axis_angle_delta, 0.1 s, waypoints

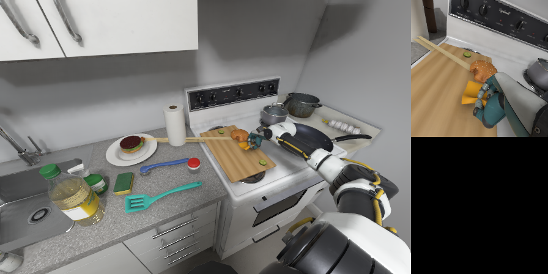R 458 -601 40, 15 28 -95, 92 -38 4, 0, tips 17 35 107, 19 51 108, 6 45 63, -10 43 56, -22 42 51. Base. Head -33 37. Camera 71 -54 590, 66 -43 -61, -54 -84 0

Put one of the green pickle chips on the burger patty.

position: 0.2 0.4 1.9; rotation: 0.30 0.85 0.44 0.3; thumb: 0.1 0.6 -0.3; index: 0.0 -0.5 -0.3; middle: 0.0 -0.1 0.0; ring: 0.0 0.0 -0.1; little: 0.1 -0.1 0.0
base: 0.0 0.0 0.0
head: 0.2 0.0
